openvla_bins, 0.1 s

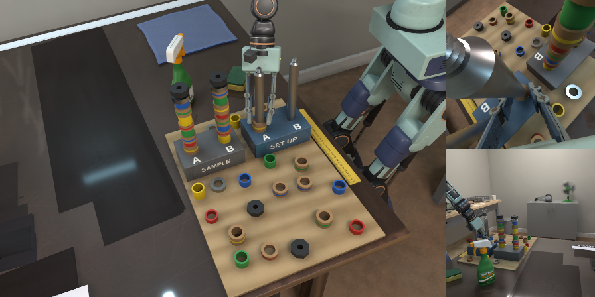R 99 -89 1059, -1 94 33, -98 -7 17, 38. Camera 834, -8 -67 -74

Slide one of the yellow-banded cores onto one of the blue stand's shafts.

128 128 128 128 128 128 98
